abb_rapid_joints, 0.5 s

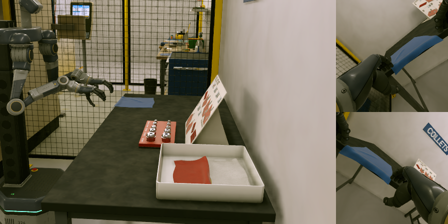R joints 88 19 -117 118 -23 -51 42, 493 -124 25, 53 3 -85, 85 4 53, 62, tips 15 8 124, 21 85 126, 4 85 125, -12 86 122, -27 88 109. L joints 78 15 -110 116 -25 -52 40, 497 87 26, 52 -5 -85, -85 8 -53, 62, tips 15 -8 124, 21 -85 125, 4 -85 125, -12 -86 122, -27 -88 109. Torso joints 538. Base. Camera 963 -2192 554, -2 96 -27, 100 3 2
T_ROB_R: MoveAbsJ [88.0,19.4,-117.0,118.4,-23.0,-51.4,41.9], vmax, fine, tool0;
T_ROB_R: g_MoveTo 61.5;
T_ROB_R: Set_thumb [14.8,8.4,124.1];
T_ROB_R: Set_index [21.0,84.9,125.6];
T_ROB_R: Set_middle [3.9,84.9,125.3];
T_ROB_R: Set_ring [-12.2,85.7,121.9];
T_ROB_R: Set_little [-27.4,87.6,109.1];
T_ROB_L: MoveAbsJ [77.5,14.7,-109.8,116.0,-25.0,-52.5,40.0], vmax, fine, tool0;
T_ROB_L: g_MoveTo 61.6;
T_ROB_L: Set_thumb [14.6,-8.4,124.4];
T_ROB_L: Set_index [20.6,-84.9,125.3];
T_ROB_L: Set_middle [4.0,-85.1,125.2];
T_ROB_L: Set_ring [-12.4,-85.7,121.9];
T_ROB_L: Set_little [-27.3,-87.6,109.5];
Set_torso [538.2];
Set_base [0.0,0.0,0.0];

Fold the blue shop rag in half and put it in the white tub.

T_ROB_R: MoveAbsJ [94.4,25.2,-129.9,108.9,-60.4,-36.2,80.3], vmax, fine, tool0;
T_ROB_R: Set_thumb [14.9,8.5,124.2];
T_ROB_R: Set_index [21.0,84.2,125.5];
T_ROB_R: Set_middle [3.9,85.1,125.4];
T_ROB_R: Set_ring [-12.1,86.3,122.1];
T_ROB_R: Set_little [-27.4,88.3,109.6];
T_ROB_L: MoveAbsJ [88.7,20.9,-126.5,107.0,-59.9,-36.3,77.2], vmax, fine, tool0;
T_ROB_L: Set_index [20.6,-85.1,125.3];
T_ROB_L: Set_middle [4.0,-85.2,125.2];
T_ROB_L: Set_ring [-12.4,-85.9,121.9];
T_ROB_L: Set_little [-27.2,-87.6,109.5];
